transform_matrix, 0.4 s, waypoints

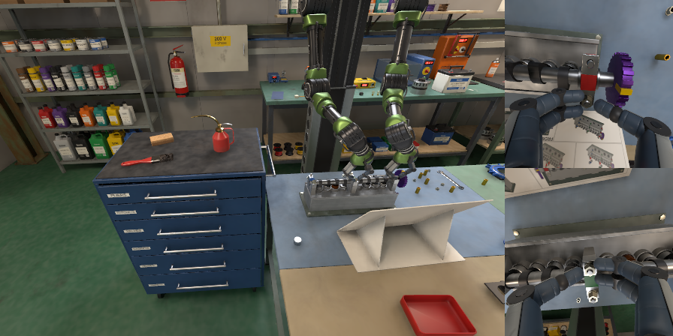R 534 -80 157, 0 0 -100, -1 -100 0, 13, tips 0 -15 130, 12 15 131, -12 14 131. L 536 107 157, 0 0 -100, 1 100 0, 12, tips 0 15 129, 12 -14 131, -12 -14 131. Base. Camera 1364 -581 802, -83 4 -56, 6 100 -2
right matrix: 1.000 -0.013 -0.001 0.534 -0.013 -1.000 -0.004 -0.080 -0.001 0.004 -1.000 0.157; gripper: 0.013; thumb: 0.000 -0.015 0.130; index: 0.012 0.015 0.131; middle: -0.012 0.014 0.131
left matrix: -1.000 0.009 -0.002 0.536 0.009 1.000 -0.003 0.107 0.002 -0.003 -1.000 0.157; gripper: 0.012; thumb: 0.000 0.015 0.129; index: 0.012 -0.014 0.131; middle: -0.012 -0.014 0.131
base: 0.000 0.000 0.000

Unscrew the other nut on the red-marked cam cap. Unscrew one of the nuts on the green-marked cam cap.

right matrix: 1.000 0.031 -0.004 0.534 0.031 -1.000 0.003 -0.080 -0.004 -0.004 -1.000 0.155; gripper: 0.000; thumb: 0.000 -0.012 0.130; index: 0.012 0.005 0.131; middle: -0.012 0.007 0.131
left matrix: -1.000 -0.031 -0.004 0.536 -0.031 1.000 -0.002 0.107 0.004 -0.002 -1.000 0.155; gripper: 0.002; thumb: 0.000 0.012 0.129; index: 0.012 -0.006 0.131; middle: -0.012 -0.007 0.130
